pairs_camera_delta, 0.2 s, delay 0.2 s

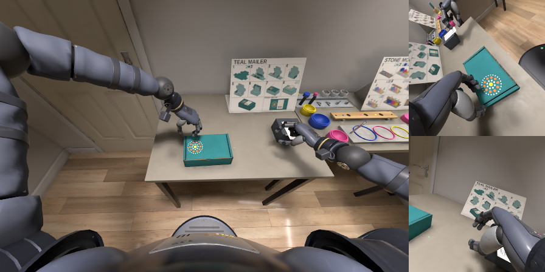R 326 0 585, -45 19 87, -9 -98 17, 30, tips 15 24 124, 23 69 125, 6 69 125, -10 40 66, -21 39 59. L -73 -16 601, -21 60 77, -98 -8 -20, 40, tips 15 -19 124, 24 -75 125, 7 -75 126, -10 -40 66, -22 -39 59. Base. Head 0 53. Camera 604, 0 -61 -80

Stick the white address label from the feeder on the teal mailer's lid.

R: position x=+80 y=+3 z=+21 rotation rx=+11.5 ry=-5.9 rz=+3.4 thumb thumb_x=+0 thumb_y=+0 thumb_z=+0 index index_x=+0 index_y=+0 index_z=+0 middle middle_x=+0 middle_y=+0 middle_z=-1 ring ring_x=+0 ring_y=+0 ring_z=+0 little little_x=+0 little_y=+0 little_z=+0 | L: position x=+0 y=+0 z=+0 grip=+1 thumb thumb_x=+0 thumb_y=+1 thumb_z=+0 index index_x=+0 index_y=+0 index_z=-1 middle middle_x=+0 middle_y=+0 middle_z=+0 ring ring_x=+0 ring_y=+0 ring_z=+0 little little_x=+0 little_y=+0 little_z=+0 | base forward=+0 left=+0 turn_left=+0.0 | head pan=+0.1 tilt=+0.0
